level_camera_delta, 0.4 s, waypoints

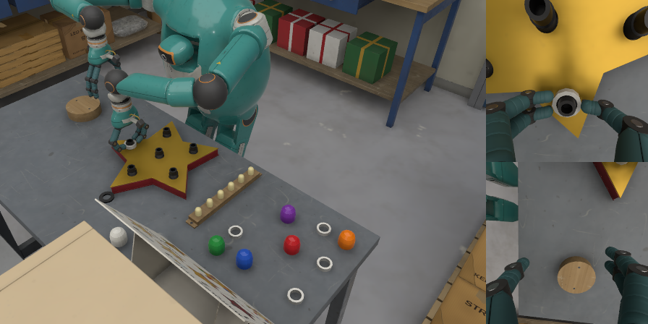R -452 804 1311, 0 100 0, -48 0 -88, 115, tips 0 -67 145, 12 65 147, -12 66 147. L -350 909 1113, 1 100 0, -64 1 -77, 36, tips 0 27 129, 12 -26 130, -12 -26 130. Base. Camera 948, 1 66 75, 100 -1 0

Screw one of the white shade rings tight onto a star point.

R500500500500500500501t500500500i500500500m500500499 L501500501500437500498t500502500i500505500m500501500 B500500500
